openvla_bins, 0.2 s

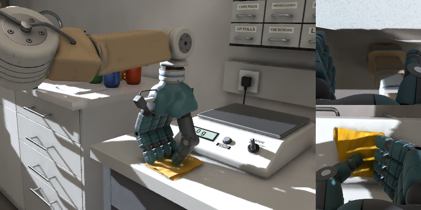R 29 116 740, -2 97 25, -73 -19 66, 23, tips 0 -26 181, 43 23 183, 14 23 183, -14 23 183, -43 23 183. L -584 -102 1265, -3 97 24, 84 16 -53, 156, tips 0 97 180, 43 -93 183, 14 -93 183, -14 -93 183, -43 -93 183. Camera 1172, 3 -97 -24

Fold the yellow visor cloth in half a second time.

129 122 127 128 132 129 63 128 126 128 128 132 128 128 130 128 128 130 128 128 130 128 128 128 128 128 128 128 255 128 128 128 128 128 128 128 128 128 128 128 128 128 128 128
